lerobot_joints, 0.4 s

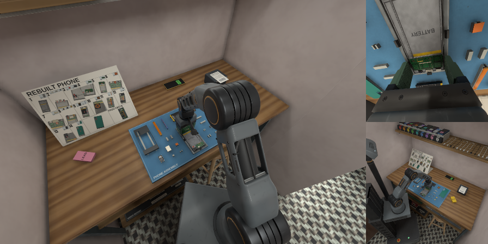R joints -30 40 99 0 41 -10, 471 240 41, 0 0 -100, -65 76 0, 72. Torso joints 526. Base. Head 10 53. Camera 13 179 696, 60 10 -80, 17 -99 0
{"j1.pos": -30.3, "j2.pos": 39.6, "j3.pos": 99.3, "j4.pos": -0.3, "j5.pos": 41.0, "j6.pos": -10.1, "grip.pos": 77, "t1.pos": 525.8, "forward.pos": 0.0, "left.pos": 0.0, "turn_left.pos": 0.0, "pan.pos": 9.6, "tilt.pos": 52.7}

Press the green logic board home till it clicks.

{"j1.pos": -30.2, "j2.pos": 39.1, "j3.pos": 100.1, "j4.pos": -0.3, "j5.pos": 40.6, "j6.pos": -10.2, "grip.pos": 49, "t1.pos": 525.8, "forward.pos": 0.0, "left.pos": 0.0, "turn_left.pos": 0.0, "pan.pos": 9.6, "tilt.pos": 52.7}
